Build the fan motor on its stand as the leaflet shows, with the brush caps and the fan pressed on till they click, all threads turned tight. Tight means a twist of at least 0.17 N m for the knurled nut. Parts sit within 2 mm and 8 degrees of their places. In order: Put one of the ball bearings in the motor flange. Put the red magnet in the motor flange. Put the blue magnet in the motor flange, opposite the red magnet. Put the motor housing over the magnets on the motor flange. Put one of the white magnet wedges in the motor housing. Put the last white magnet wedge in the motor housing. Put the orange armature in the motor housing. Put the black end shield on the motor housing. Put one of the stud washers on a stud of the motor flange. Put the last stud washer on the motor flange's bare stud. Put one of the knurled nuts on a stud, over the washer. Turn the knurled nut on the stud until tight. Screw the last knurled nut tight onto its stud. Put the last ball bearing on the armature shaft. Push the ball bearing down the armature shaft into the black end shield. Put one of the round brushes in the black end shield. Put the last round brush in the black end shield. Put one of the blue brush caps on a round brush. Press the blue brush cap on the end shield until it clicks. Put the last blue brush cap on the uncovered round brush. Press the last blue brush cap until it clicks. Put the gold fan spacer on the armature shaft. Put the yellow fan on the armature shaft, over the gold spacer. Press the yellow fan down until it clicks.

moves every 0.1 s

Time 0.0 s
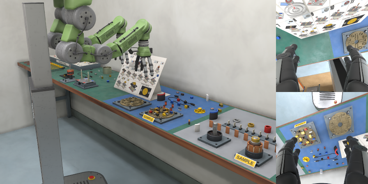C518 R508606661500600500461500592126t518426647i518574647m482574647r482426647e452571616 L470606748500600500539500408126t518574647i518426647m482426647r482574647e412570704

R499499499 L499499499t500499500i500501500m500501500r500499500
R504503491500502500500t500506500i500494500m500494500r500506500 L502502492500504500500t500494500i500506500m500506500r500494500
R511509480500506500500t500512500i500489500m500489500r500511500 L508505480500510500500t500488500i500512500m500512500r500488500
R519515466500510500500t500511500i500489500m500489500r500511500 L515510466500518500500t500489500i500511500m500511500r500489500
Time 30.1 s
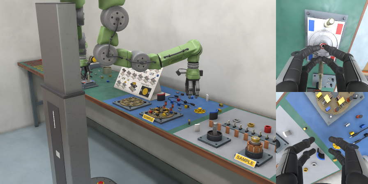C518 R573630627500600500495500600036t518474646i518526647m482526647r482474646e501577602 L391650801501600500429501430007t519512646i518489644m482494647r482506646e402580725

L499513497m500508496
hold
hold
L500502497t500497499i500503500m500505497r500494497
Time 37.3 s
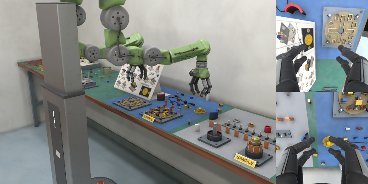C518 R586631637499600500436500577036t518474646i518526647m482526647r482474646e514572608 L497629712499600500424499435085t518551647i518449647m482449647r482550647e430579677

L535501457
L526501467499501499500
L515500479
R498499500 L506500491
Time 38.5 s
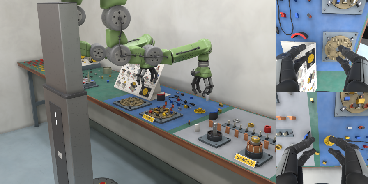C518 R590630635500600500436500577036t518474646i518526647m482526647r482474646e520572606 L515630693500600499423499436085t518551647i518449647m482449647r482550647e443578673

B519456499
B517461499
L499499499 B512473500
hold
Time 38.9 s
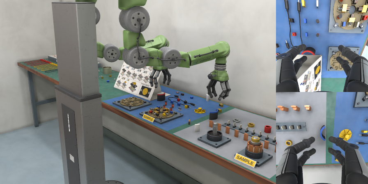C518 R609633625498600501436498577036t518474646i518526647m482526647r482474646e535572598 L535631683498600500423498436085t518551647i518449647m482449647r482550647e459578665

hold
hold
hold
R504503497500500500500
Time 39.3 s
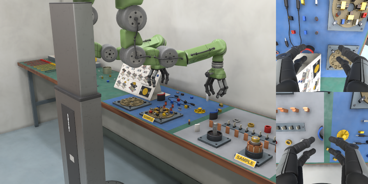C518 R605630627500600500436500577036t518474646i518526647m482526647r482474646e535572598 L530630685500600499423499436085t518551647i518449647m482449647r482550647e458578665

hold
hold
hold
hold
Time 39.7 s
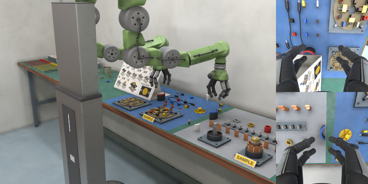C518 R608632626499600500436499577036t518474646i518526647m482526647r482474646e535572598 L533631684499600500423499436085t518551647i518449647m482449647r482550647e459578665

hold
L498500502
L504505510500501500500
L509511520500502500500
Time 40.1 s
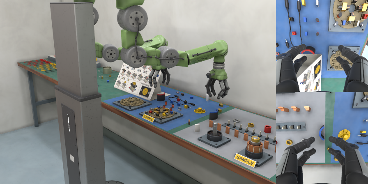C518 R606631626500600500436500577036t518474646i518526647m482526647r482474646e535572598 L532631686499600499423499436085t518551647i518449647m482449647r482550647e460578665

L511515528500502500500
L511518532500502500500
R498499500 L509522532500502499500
L506526529501502499500
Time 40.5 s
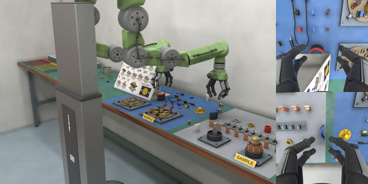C518 R607632626500600500436500577036t518474646i518526647m482526647r482474646e535572598 L538639698498600499421498439085t518551647i518449647m482449647r482550647e466580671

L501530518
L498532508501501499500
L497531502
L498527500
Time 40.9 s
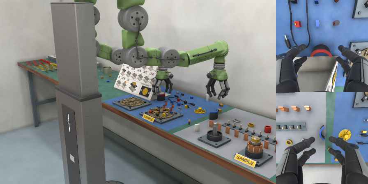C518 R607631626500600500436500577036t518474646i518526647m482526647r482474646e535572598 L538652703499600499420498440085t518551647i518449647m482449647r482550647e468584673

L499522499
L499518500
L499510500
hold
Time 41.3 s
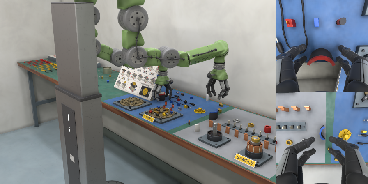C518 R607631626500600500436500577036t518474646i518526647m482526647r482474646e535572598 L538660703499600500420499440085t518551647i518449647m482449647r482550647e468586673

hold
hold
L500499499
L502499499t500496500i500502500m500503500r500498500
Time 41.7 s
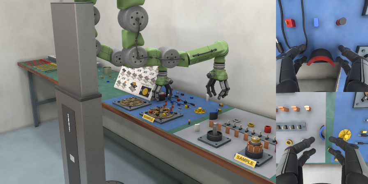C518 R607631626500600500436500577036t518474646i518526647m482526647r482474646e535572598 L538660703499600500420499440085t518551647i518449647m482449647r482550647e468587673

Lt500490500i500508500m500509500r500493500
Lt500488500i500511500m500512500r500489500
Lt500501500i500501500m500501500r500500499
Lt500501500i500504500m500505500r500496500
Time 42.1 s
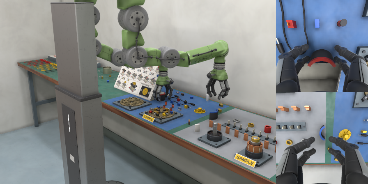C518 R607631626500600500436500577036t518474646i518526647m482526647r482474646e535572598 L539660703499600500420499440068t518541647i518457647m482458647r482543647e469586673

Lt500499500m500503500
Lt500498500i500505500m500505500r500495500
Lt500495500i500504500m500501500r500496500
Lt500498499i500504499m500505499r500496499
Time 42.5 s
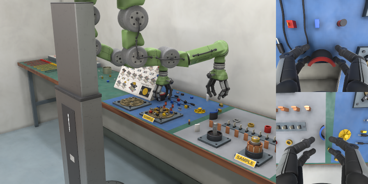C518 R607631626500600500436500577036t518474646i518526647m482526647r482474646e535572598 L539660703499600500420499440064t518541647i518460647m482459647r482541647e469586673

Lt500494499i500509499m500510499r500491499
L499499498t500493499i500512498m500515498r500486498
L501499494t500500501i500498500m500502500r500498500
L503499490t500503501i500494501
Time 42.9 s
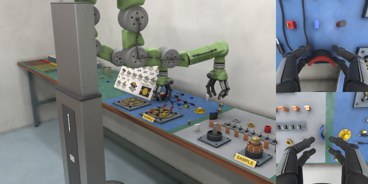C518 R607631626500600500436500577036t518474646i518526647m482526647r482474646e535572598 L539660702499600500420499440049t518535646i518469646m482461646r482539646e469586673

L504500488r500498500
L504500487m500503500r500497500
L504499488
L504499489t500503500i500496500m500501501r500499500
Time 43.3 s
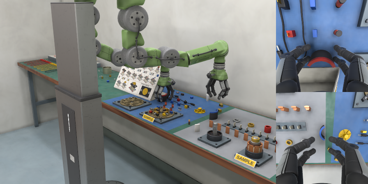C518 R607631626500600500436500577036t518474646i518526647m482526647r482474646e535572598 L541660697499600500420499440059t518538647i518462647m482459646r482539647e469586671

L502499493t500509500i500491500m500495501r500507500
Lt500511500i500489500m500490500r500511500
hold
hold
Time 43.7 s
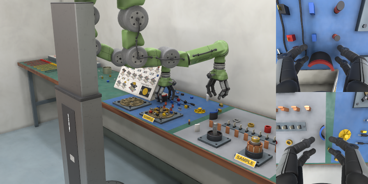C518 R607631626500600500436500577036t518474646i518526647m482526647r482474646e535572598 L542660695499600500420499440080t518549647i518452647m482452647r482548647e470586671

Lm500498500
hold
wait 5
L499487499
L500474499
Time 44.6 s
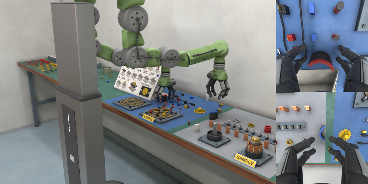C518 R607631626500600500436500577036t518474646i518526647m482526647r482474646e535572598 L542658695499600500420499440082t518550647i518451647m482450647r482549647e470585671

L500470499
L500474498500501500500t500496500i500502500m500502500r500497500
L499483498500509501500t500491500i500508500m500507500r500492500
L499492498500517501500t500488500i500512500m500511500r500488500
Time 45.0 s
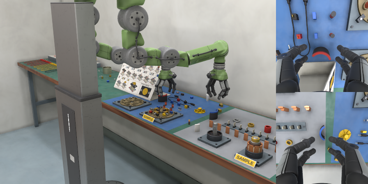C518 R607631626500600500436500577036t518474646i518526647m482526647r482474646e535572598 L542648694499600500417499444076t518546647i518453647m482452647r482546647e469582670

Re501499501 L500496498500524500500i500512500m500511500r500488500e502505500
L500497498499527500500t500494500i500512500m500512500r500488500
L499496497499530500500t500491500i500512500m500512500r500488500
L499495497500533500500t500488500i500512500m500512500r500488500
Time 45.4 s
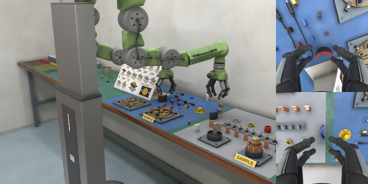C518 R607631626500600500436500577036t518474646i518526647m482526647r482474646e535572598 L543646694499600500402499479050t518534647i518468647m482466647r482532647e470584670

L499495496500535500500t500488500i500506500m500507500r500495500
L499495497500536500500t500494500i500505500m500506500r500495500
L498495499500536500500t500497499i500504499m500505499r500496499
L496496502500536500500t500494498i500510498m500510498r500489498
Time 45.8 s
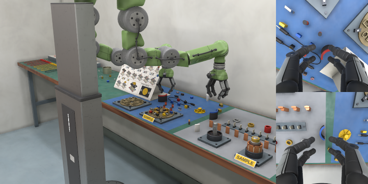C518 R607631626500600500436500577036t518474646i518526647m482526647r482474646e535572598 L543644692499600501405499530031t518524647i518476647m482475647r482524647e469585669

L496497504500536500500t500499500i500501500m500502500r500499500
L496499505500535500500
L497499505500532500500
R499501500 L497500504500530500500
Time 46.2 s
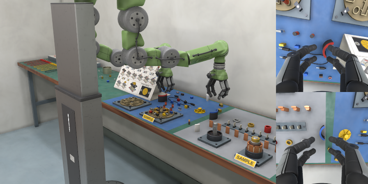C518 R607631626500600500436500577036t518474646i518526647m482526647r482474646e535572598 L542644694499600501431499573028t518522647i518478647m482478647r482522646e468586670

R500511498 L497499503500527500500t500501500
R501521497500501500500 L497500502500522500500
R502525497 L498499502500514500500
R502522498 L498499502500506500500
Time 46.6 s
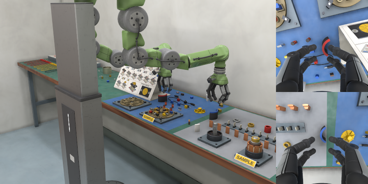C518 R608637626499600500436500577036t518474646i518526647m482526647r482474646e536575598 L541644695500600501456499590029t518523647i518478647m482478647r482523646e468587670

R501513498500501499500
hold
hold
hold
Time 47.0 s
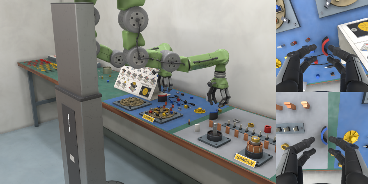C518 R608642625500600500437500578036t518474646i518526647m482526647r482474646e536577597 L541644696500600501459499591029t518523647i518478647m482478647r482523646e468587670

hold
hold
R495503500 L498508502
R491506500500499500500 L496516503
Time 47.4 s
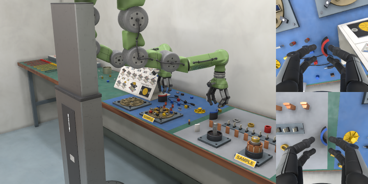C518 R608643625500600500437500578036t518474646i518526647m482526647r482474646e535577597 L541645696500600501459499591029t518523647i518478647m482478647r482523646e468588670

R490507500 L496521503
R492508500 L497520502
R495515500 L498517501
R497521500 L499512500t500497500i500502500m500502500r500498500
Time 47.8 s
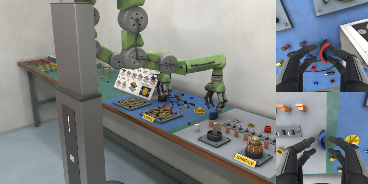C518 R605649625500600500436500577036t518474646i518526647m482526647r482474646e533580597 L540654697499600501458499591029t518523647i518478647m482478647r482523646e467590670

R499521500 L499506501t500494498i500508498m500508498r500492498
R499516500 L498502501t500498500i500502500m500502500r500498500
R499508500 Lt500494498i500509497m500509497r500492497
Lt500501501i500498501m500498501r500502501
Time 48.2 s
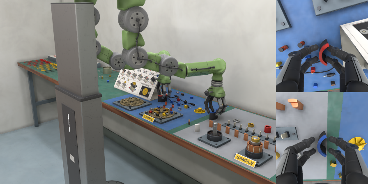C518 R605655625500600500436500577036t518474646i518526647m482526647r482474646e534582597 L540655697500600501458499591017t518517645i518484645m482484645r482516645e467591670

hold
Rt500502500i500497500m500497500r500502500 Lt500500501i500499502m500500502r500501502
Rt500505500i500495500m500495500r500504500 Lt500496500i500504500m500504500r500497500
Ri500495500m500495500 Lt500495500i500505500m500506500r500495500
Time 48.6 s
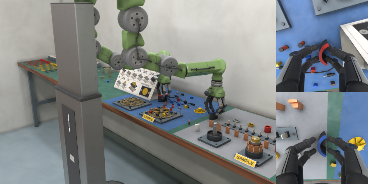C518 R605655625500600500436500577031t518476646i518523647m482523647r482476646e533582597 L540655697500600501458499591018t518517647i518483647m482483647r482518647e467591670

Rt500505500i500495500m500495500r500504500 Lt500495500i500505500m500506500r500495500
Rt500505500i500495500m500495500r500504500 Lt500495500i500505500m500505500r500495500
Rt500505500i500495500m500495500r500504500 Lt500495500i500505500m500503500r500498500
Rt500505500i500495500m500495500r500504500 Lt500496499i500505498m500506498r500494498
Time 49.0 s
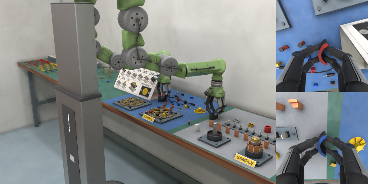C518 R605655625500600500436500577017t518484646i518517647m482517647r482481646e533582597 L540655697500600501458499591009t518512647i518487647m482488647r482514647e467591670

Rt500505500i500495500m500495500r500504500 Lt500489494i500517492m500519491r500482492
Rt500505500i500495500m500495500r500504500 Lt500481489i500528484m500529483r500471484
Rt500499500i500494500m500495500r500504501 Lt500479488i500530482m500531481r500469482
Ri500499500m500494500r500504501 Lt501480489r500471483
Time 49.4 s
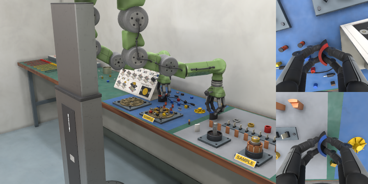C518 R605655625500600500436500577012t518485647i518513647m482512647r482485647e533582597 L540655697499600501458499591004t517510645i518490645m482490646r482511645e467591670

Rm500494500r500500501 Lt501481490
Rt500507498i500492497m500493497r500507497 Lr500472484
Rt500515494i500479490m500482490r500519491
Rt500522489i500469482m500472482r500530483
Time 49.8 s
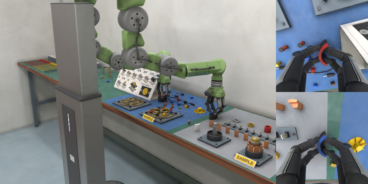C518 R605655625500600500436500577008t519487646i518510646m482509646r482486647e533582597 L540655697500600501458499591004t517510645i518490645m482490646r482511645e467591670

R499499500t500522489i500469482m500470481r500531483
Ri500471483
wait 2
Rm500472483
hold
R499498499
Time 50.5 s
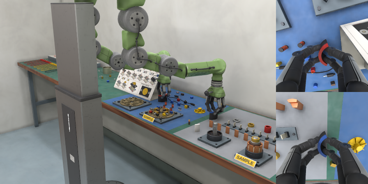C518 R605655625500600500436500577005t519488646i518509646m482508646r482487646e533582597 L540655697500600501458499591004t517510645i518490645m482490646r482511645e467591670

hold
hold
hold
R499487500 L499486500
R498475500 L498472499500502500500
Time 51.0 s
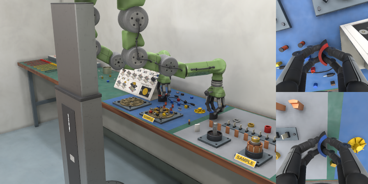C518 R605655625500600500436500577005t519488646i518509646m482508646r482487646e533582597 L540655697499600501458499591004t517510645i518490645m482490646r482511645e467591670

R496462497500501500500 L497459491500508499500
R492455493500502500500 L494455481500515500500e497493494
R485454484500503500500 L492461471500524500500
R478459475500504500500 L491472465500530500500
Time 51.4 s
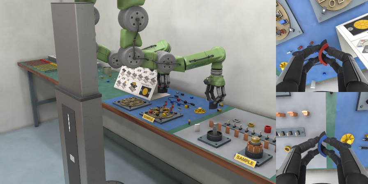C518 R603638623500600500438500578005t519488646i518509646m482508646r482487646e529577594 L539639692500600501473499596004t517510645i518490645m482490646r482511645e465588667

R473466470500505501500 L489480463500535501500
R473470470500505501500e477495487 L489481465500539501500
R478478476499504501500e483501490 L488482467499540501500
R485485484499503501500e490503494 L488482468499540500500
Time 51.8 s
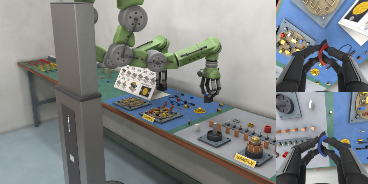C518 R592624610501600501444500583005t519488646i518509646m482508646r482487646e519575589 L534629676501600502531498595004t517510645i518490645m482490646r482511645e460587662

R492493492 L487482468499538500500
L487482468500534501500
L488484472500527501500
L490486478499521500500
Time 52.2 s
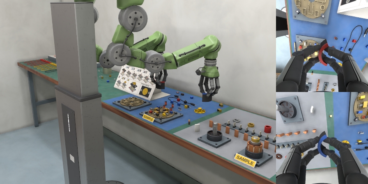C518 R591623608500600500445500583005t519488646i518509646m482508646r482487646e518576588 L530623664501600501569498573004t517510645i518490645m482490646r482511645e456585659

R499498500t499521489i501470482m501472483r501529484 L493492488499512500500
L497497496
hold
L499499500t502481490i499528484m499530482r499472484
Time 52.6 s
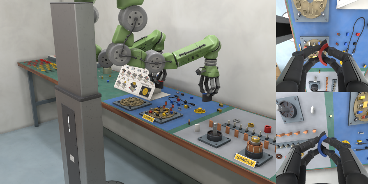C518 R591622608500600500445500583005t519488646i518509646m482508646r482487646e518575588 L528620660501600501579499562004t517510645i518490645m482490646r482511645e455584658

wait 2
R498499500 Li499529483m499530482r499472484
R498499500 L498499500i499529483m499530482r499472484
R498499500 Li499528483m499530482r499472484
R498499500 Li499528483m499530482r499472484
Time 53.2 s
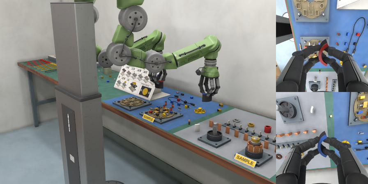C518 R590623608499600500445500583005t519488646i518509646m482508646r482487646e518575588 L528620660501600500578499562004t518510645i518490645m482490646r482511645e455584658

Li499528483m499530482r499472484
Li499528483m499530482r499472484
Ri501470482m501472483r501529484 Li499528484m499530482r499472484 B500501500
Ri501470482m501472483r501529485 Li499528484m499530482r499472484 B500505500
Li499528483m499530482r499472484 B499511500
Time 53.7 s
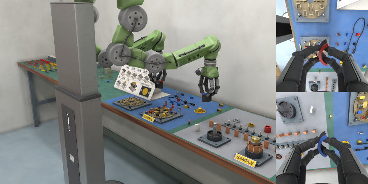C518 R590623608499600500445499583005t519488646i518509646m482508646r482487646e517576588 L527620660501600501578499562004t518510645i518490645m482490646r482511645e454584659

Li499528483m499530482r499472484 B499517500
Li499528483m499530482r499472484 B498524500
Li499528484m499530482r499472484 B498530500
Ri501470482m501472484r501529485 Li499528484m499530482r499472484 B497535500
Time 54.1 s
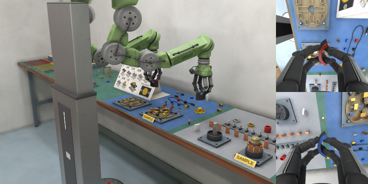C518 R584623615499600500445500583005t519488646i518509646m482508646r482487646e511575595 L521620667501600500578499562004t518510645i518490645m482490646r482511645e448584665

Ri501470482m501472484r501529485 Li499528483m499530482r499472484 B497540500
Rt499522488i501470482m501472483r501529485 Li499528483m499530482r499472484 B496545500
Ri501470482m501471483r501528485 Li499528483m499530482r499472484 B496550500
Ri501470482m501472483r501528485 Li499528484m499530482r499472485 B496554500
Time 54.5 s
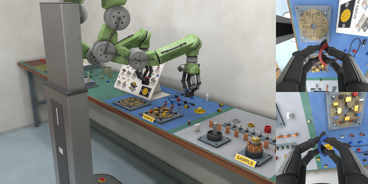C518 R569623630499600500445499583005t519488646i518509646m482508646r482487646e498575608 L506620682501600500578499562004t518510645i518490645m482490646r482511645e435584679

Ri501470482m501472483r501528485 Li499528484m499530482r499472485 B496558501
Ri501470482m501472483r501528485 Li499528484m499530482r499472484 B495562501
Ri501470482m501472483r501528485 Li499528484m499530482r499472484 B494566500
Ri501470482m501472483r501528485 Li499528484m499530482r499472484 B494568500
